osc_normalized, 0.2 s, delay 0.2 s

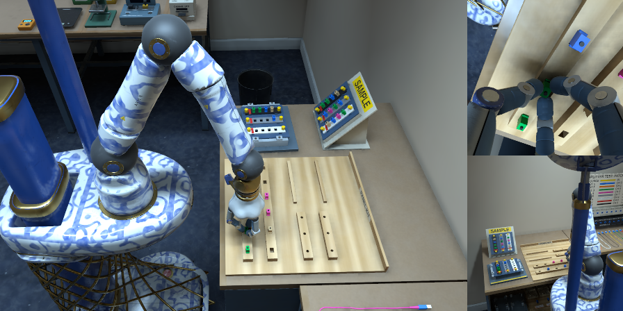R 383 -65 45, 0 0 -100, 100 1 0, 11, tips 0 -11 147, 13 7 147, -13 7 147. Base. Camera 349 -694 962, 0 70 -71, 100 -1 -1

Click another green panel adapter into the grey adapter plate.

[0.000, 0.000, 0.000, 0.000, 0.000, 0.000, 1.00, 0.000, 0.023, -0.010, -0.036, -0.021, -0.020, 0.031, -0.013, -0.012, 0.000, 0.000, 0.000]
